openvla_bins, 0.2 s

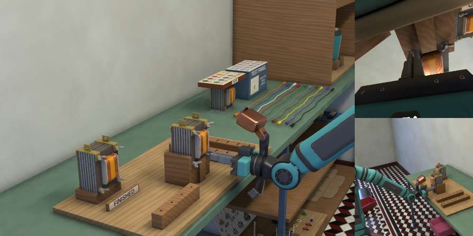R 111 113 1464, -86 -14 49, -51 23 -83, 2. Base. Camera 653, -3 -95 -31

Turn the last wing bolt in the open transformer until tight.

128 128 128 59 117 167 0 128 128 128
